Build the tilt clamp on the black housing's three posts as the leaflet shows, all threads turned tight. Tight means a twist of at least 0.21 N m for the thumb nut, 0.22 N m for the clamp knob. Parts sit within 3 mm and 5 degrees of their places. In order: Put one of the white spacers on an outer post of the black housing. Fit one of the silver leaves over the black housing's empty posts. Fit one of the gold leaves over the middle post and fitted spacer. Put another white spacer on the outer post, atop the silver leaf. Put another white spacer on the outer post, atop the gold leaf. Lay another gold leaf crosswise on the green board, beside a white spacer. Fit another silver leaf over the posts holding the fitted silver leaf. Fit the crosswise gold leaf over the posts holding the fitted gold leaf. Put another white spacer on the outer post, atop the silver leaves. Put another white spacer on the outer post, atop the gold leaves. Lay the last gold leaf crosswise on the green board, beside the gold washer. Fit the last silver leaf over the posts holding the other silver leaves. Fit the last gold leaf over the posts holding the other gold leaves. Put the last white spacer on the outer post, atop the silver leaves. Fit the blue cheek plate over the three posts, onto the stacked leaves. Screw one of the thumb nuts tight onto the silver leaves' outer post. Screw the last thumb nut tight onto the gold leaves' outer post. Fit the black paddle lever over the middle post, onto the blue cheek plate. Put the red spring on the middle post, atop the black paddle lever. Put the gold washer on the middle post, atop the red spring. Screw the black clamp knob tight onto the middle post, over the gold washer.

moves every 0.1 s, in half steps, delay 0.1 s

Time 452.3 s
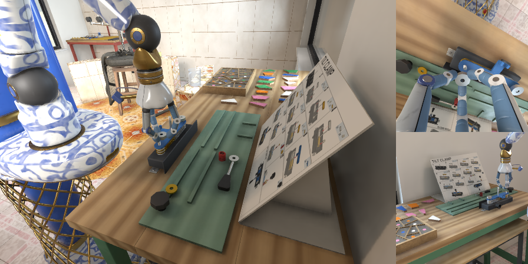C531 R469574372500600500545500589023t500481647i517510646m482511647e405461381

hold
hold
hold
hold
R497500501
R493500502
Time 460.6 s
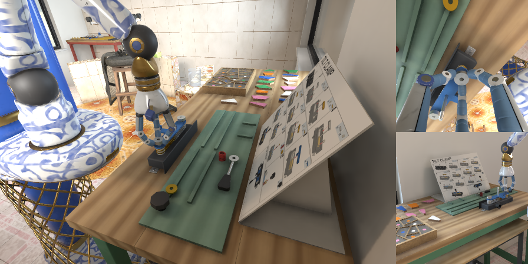C531 R466578374500600499407500535026t500478647i517510647m482511648e405462377

R500500500502526501500t500510496i490494494m512493494
R500500500502550501500
R501500498500578500500i490495495
R500498500498602499500m510493495
R500498500498612499500m511492494
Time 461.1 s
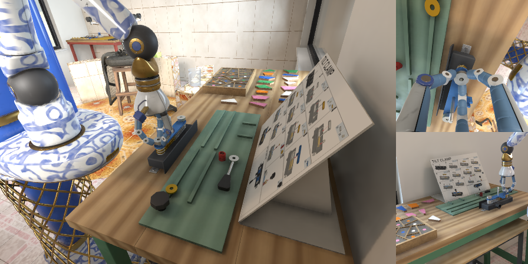C531 R466579374500600500425500566024t500479647i517509646m483511647e406462378

R500500500500614500500t500510496i489494494m512491494
R500498500500614500500t500511496i487493494m514490493
R499498497500614500500t500512495i487493493
R498498499500614500500m514490492
R498498499500614500500i487492493
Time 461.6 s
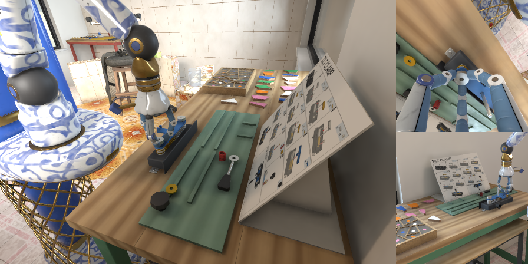C531 R466579374500600500520500598023t500480647i516510646m483510647e406461381

R498500499500614500500
R498498499500610500500
R498498499500612500500
R497498501500614500500
R497498501499612502500
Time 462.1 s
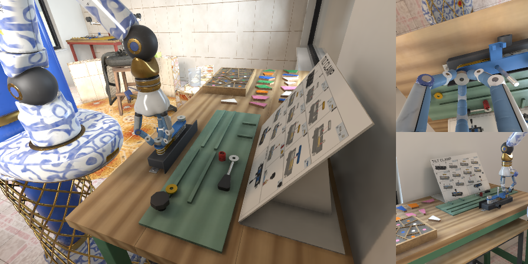C531 R467579374500600500595500530023t500480646i516510646m483510647e407461384

R497500501499614502500
R497498501500614500500
R497498501498612499500
R497500501500612500500
R497498501500612500500
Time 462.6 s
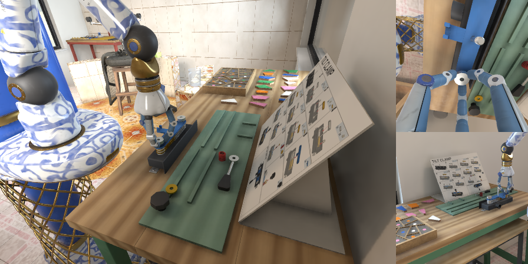C531 R467579374500600500573500431023t500480646i517510646m483510647e408461386

R497498501500612500500
R499498502500614500500
R499498502500614500500
R499498502500612500500
R499498502498614499500
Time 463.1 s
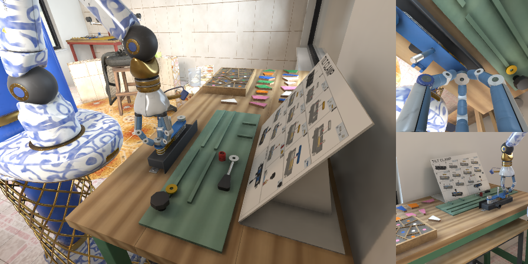C531 R466579374500600500466500406023t500480646i517510646m483510647e408461389

R499498502498614499500
R499498502500610500500
R499500502500610500500t500508497i489494495m510492495
R500498500500590500500t500503499i496498499m503497499
R500498500500560500500t500499500i500501500m499500500
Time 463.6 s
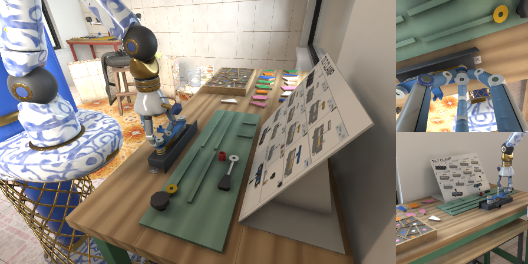C531 R466579374500600500404500473023t500480646i517510646m483510647e409461392

R500500500500510500500t500499500i501501500m499501500
R500500500500464500500t500498499i502501499m498501499
R500498500500424500500t500498500i502501500
R500496500500398500500t500495500i505502500m495503500
R500494500500390500500t500496500i505503500m495502500
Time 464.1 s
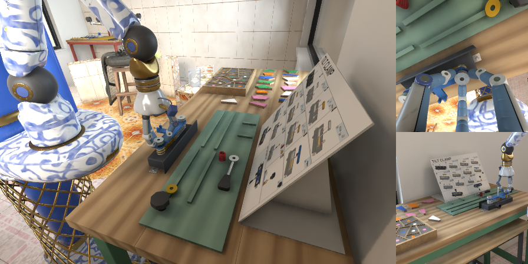C531 R466579374500600500405500468029t500477646i519512647m481512646e408461391

R500492500500386500500i504502500
R500492500500388500500i502501500
R500494500500388500500
R500498500500386500500
R500500500501388503500i499500500
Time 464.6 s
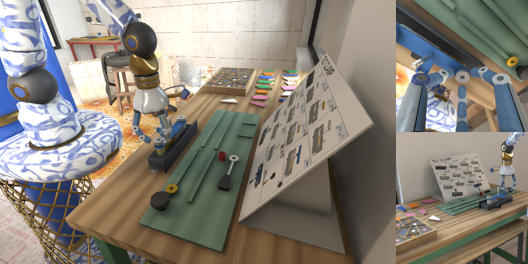C531 R466577374501600500491500400038t500473646i524514647m477514646e406461389

R500500500501388503500
R500500500500388500500
R498500499500388500500
R500500500502386501500
R500500500502386501500
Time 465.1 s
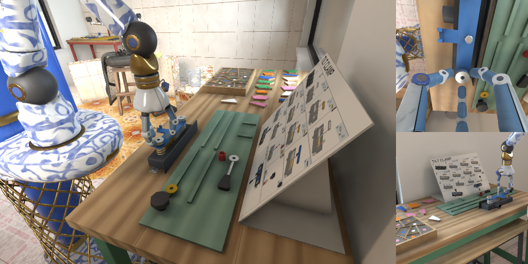C531 R466577374500600500583500444038t500473646i523514647m476514646e406461386

R500498500500388500500
R500498500500388500500
R500500500500386500500
R500500500500386500500
R500500500500388500500
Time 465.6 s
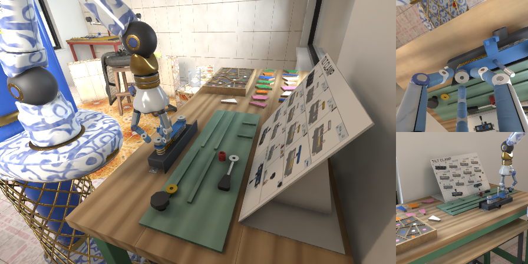C531 R466577374500600500589500545038t500473646i523514647m476514646e405461384

R500500500502388501500
R500500500501388503500
R500500500500388500500
R500500500500386500500
R500502500500386500500
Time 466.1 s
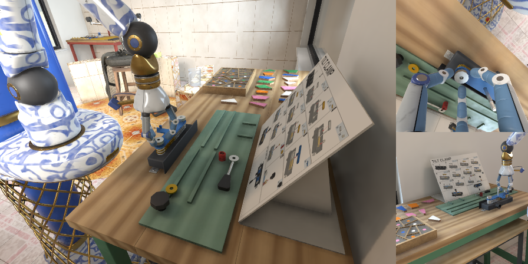C531 R466577374500600500505500600038t500473646i523514647m476514646e405461382

R500506500500388500500
R500508500500386500500
R500506500500390500500t500502500i497498500m502499500
R500504500500412500500t500504500i496497500m504498500
R500502500500436500500t500504500i495497500
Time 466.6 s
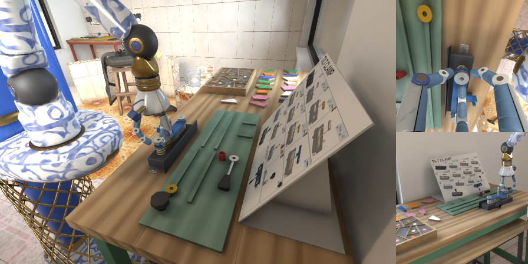C531 R466579374500600500422500563037t500474646i523513647m477514646e406461379

R500500500500466500500t500504500i495497500m504497500
Rt500504500i495497500m504497500
Rt500504500i499499499m504497500
Rt500499500i500500499m504498500
R500500500500504500500t500501499i497498498m501499499
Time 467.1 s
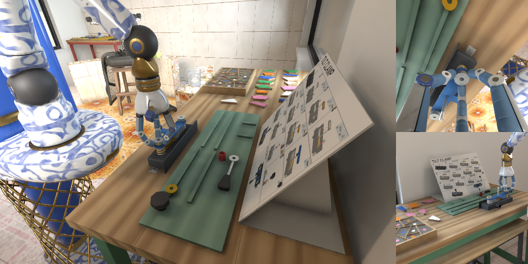C531 R466579374500600500407500537026t500479647i519511647m482510647e406462378

R500500500500522500500t500505498i491494497m506497497
R500500500500548500500t500509497i487492495m509495495
R500500500501578498500
R500498500501600498500i488494495m508494496
R500498500500610500500t500509496i487494494m509492495
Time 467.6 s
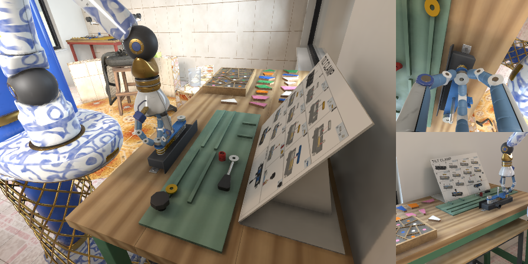C531 R466579374500600500425500566024t500480646i517509647m484511646e406461379

R500500500500614500500i486493493m510491494
R500500500500614500500t500511495i485492492m512491493
R500498500500614500500
R501498498500612500500i486492493
R498498499500612500500
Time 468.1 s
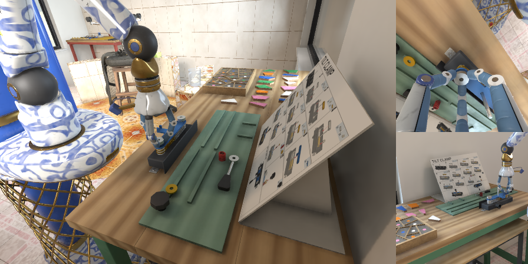C531 R466579374500600500520500598023t500480646i516510647m484510646e407461382

R498498499500612500500
R498498499500612500500
R498498499500614500500
R498498499500612500500
R498498499500614500500
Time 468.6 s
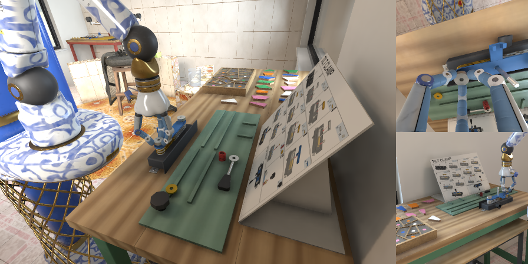C531 R467579374500600500595500531023t500480646i516510647m484510646e407461385

R498498499500612500500
R497500501500612500500i486491493m512490493
R497500501500614500500
R497498501500614500500
R497498501500612500500
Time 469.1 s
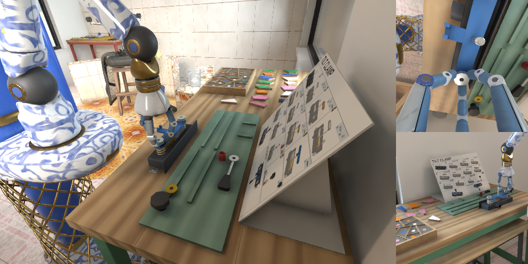C531 R467579374500600500573500432023t500480646i516510647m484510646e408461387

R497500501500614500500
R497500501500614500500
R497498501499612502500
R499498504500612500500m511489494
R499500504500614500500
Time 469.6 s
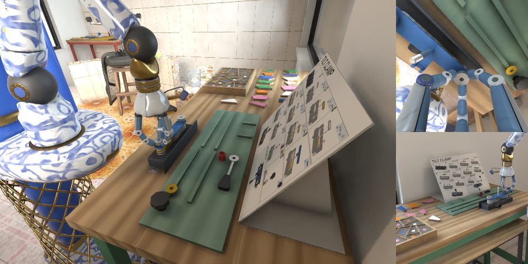C531 R466579373500600500477500403023t500480646i517510647m484510646e408461390

R499498502500614500500
R499500502500614500500
R499500502500608500500t500508497i489493495m508492495
R499498502500590500500t500503499i496498499m503497499
R501500503500560500500t500499500i501500500m500501500
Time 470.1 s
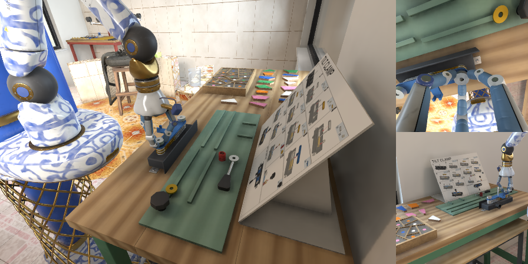C531 R466579374500600500404500472023t500480646i517510647m484510646e409461392

R501500503500510500500i501501500m499501500
R500500500500464500500t500498500i501501500m498501500
R500498500500424500500t500498500i501501500m497501500
R500496500500398500500t500495500i505502499m495502500
R500494500500390500500t500495500i505502499m495502500
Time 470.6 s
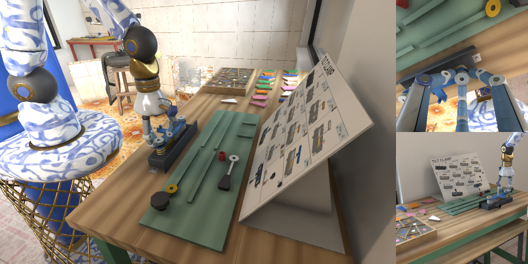C531 R466579374500600500405500468029t500477647i519512648m482511647e409461392

R500492500500388500500t500497500i504502499
R500492500500388500500
R500494500500388500500
R500498500502386501500
R500500500502386501500
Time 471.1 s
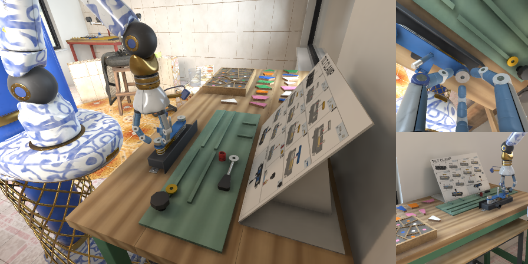C531 R466577374500600500481500402038t500473647i524514646m477513647e407461390

R501500498500388500500i499500500
R500500500500386500500
R500500500500388500500
R500500500500388500500
R500500500500388500500
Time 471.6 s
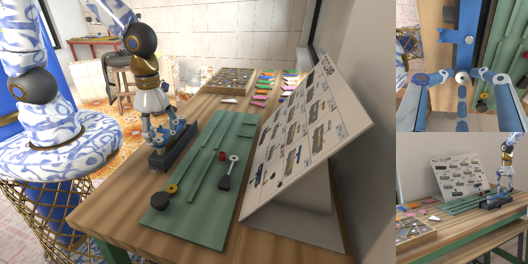C531 R466577374500600500576500435038t500473647i523514646m477513647e407461387

R500500500500386500500
R500500500502388501500
R500498500500388500500
R500498500500388500500
R498500499500386500500
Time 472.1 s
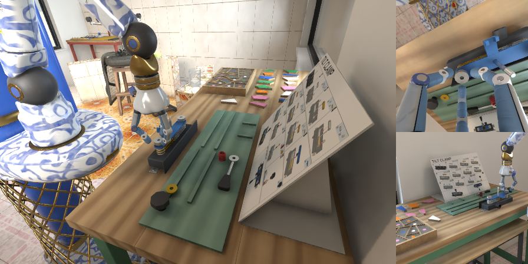C531 R466577374500600500594499535038t500473647i523514646m477513647e406461385

R500500500500386500500
R500500500500386500500
R500500500500386500500
R500500500500386500500
R500502500500388500500
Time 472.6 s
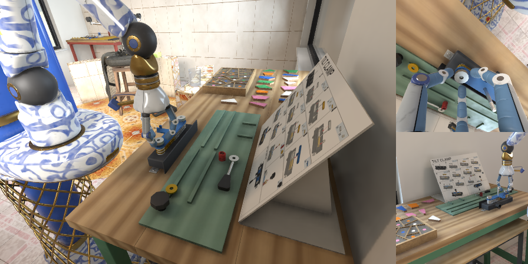C531 R466577374500600501515499599038t500473647i523514646m477513647e406461383

R500506500500388500500
R500508500500388500500
R500506500500392500500t500503500i498498500m502498500
R500504500500410500500t500505500i496497500m504497500
R500502500500434500500t500505500m504497500
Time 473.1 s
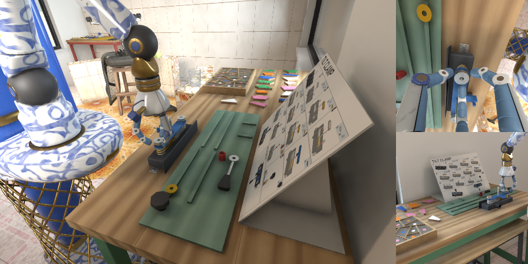C531 R466579374500600500417500556035t500474647i522513646m478513647e406462379

R500500500500466500500t500505500i496498500m505498500
Rt500505500i496498500m505498500
Rt500500499i496498500m505498500
Rt500499500i498499500m501500500
R498500499500504500500t500505498i495497498m505497497
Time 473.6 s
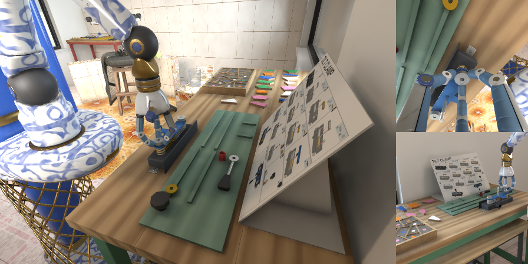C531 R467579374500600500407500536026t500478647i518511647m482510647e406462378

R498500499500524500500t500511496i490494495m510494494
R500500500500548500500t500514495i487492493m514492492
R500500500500578500500i487493493
R497500501500602500500t500508497i491496496m509494496
R497498501500610500500t500508496i490497495m509492495
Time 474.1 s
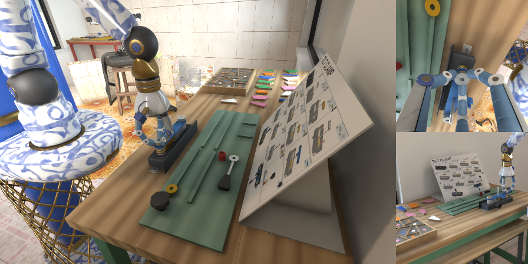C531 R466579374500600500425500566023t500480646i518509646m484511646e406462379

R497498501500612500500t500510496i488497495m510491495
R500500500500614500500t500511495i487496494m512490493
R500500500500614500500t500512495i487495494m513491493
R499498502500612500500
R500498500500614500500
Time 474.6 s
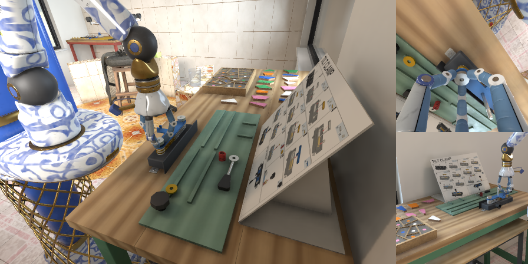C531 R466579374501600500530499595023t500480646i517509646m483510646e407461383

R500500500499614502500
R500498500500612500500
R500498500500612500500
R498500499500614500500
R498500499500612500500
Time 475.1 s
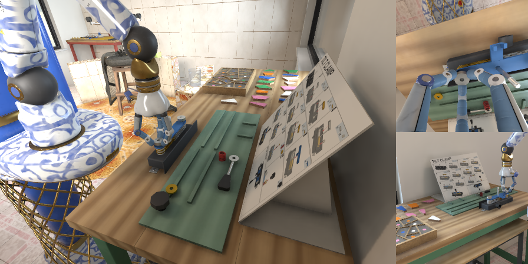C531 R466579374500600500598500520023t500480646i517509646m483510646e408461385

R498498499500612500500
R500498500500614500500i486495494m512489493
R499500502500612500500
R500500500500612500500
R498498499500614500500
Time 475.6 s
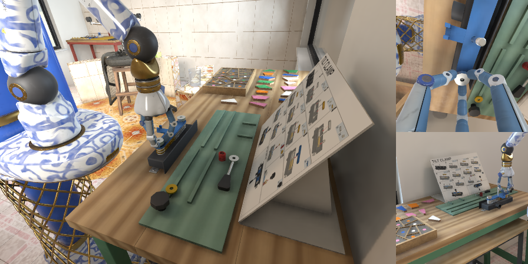C531 R466579374500600500573500432023t500480646i517510646m483510646e408461387

R498498499500614500500
R498500499500612500500
R497500501500612500500
R497500501499614502500
R497500501499612502500
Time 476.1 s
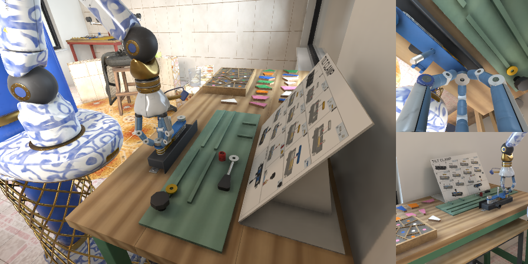C531 R467579374500600501466501406023t500480646i517510646m483510646e409461391

R497500501500614500500
R497500501498614499500
R497500501499608502500t500508497i489495495m510492495
R497500501499588502500t500503499i496499499m503497499
R497500501500560500500t500500499i500501500m499500500
